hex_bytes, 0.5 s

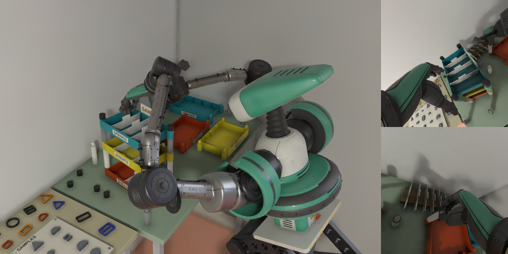R -99 847 1401, -5 100 5, -59 -7 80, 2, tips 16 39 125, 24 58 125, 5 55 124, -10 43 56, -22 42 51. L -123 642 1073, 0 100 0, 79 0 -62, 96, tips 15 12 123, 21 -106 124, 4 -106 125, -13 -107 122, -28 -104 102. Base. Camera 978, 2 53 84, 100 -3 0

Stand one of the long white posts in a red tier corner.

80180B756800800800FFF800800800800800800800800800800800800800800800800800800800800800000800800800800800800800800800800800800800800800800800800
